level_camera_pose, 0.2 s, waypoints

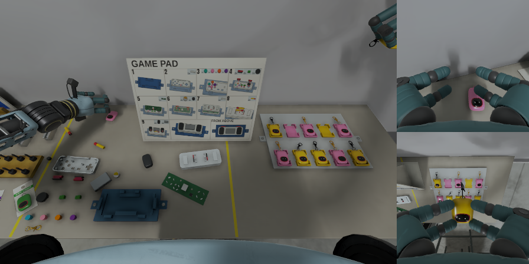R 443 223 389, -1 100 0, 100 1 0, 22, tips 18 -20 107, 19 19 107, -19 18 107, -19 -18 107. L -377 477 474, 22 52 82, 97 0 -26, 37, tips 18 27 111, 19 -27 111, -19 -27 111, -19 27 111. Base. Head 0 56. Camera 1323, 0 83 56, 100 0 0
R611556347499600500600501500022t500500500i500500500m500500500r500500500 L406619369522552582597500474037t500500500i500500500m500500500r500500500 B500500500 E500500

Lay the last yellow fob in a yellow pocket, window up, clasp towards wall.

R610555347499600500600501501008t500509494i500484487m500488494r500513489 L406620369522552583596501474037 B500458500 E495497
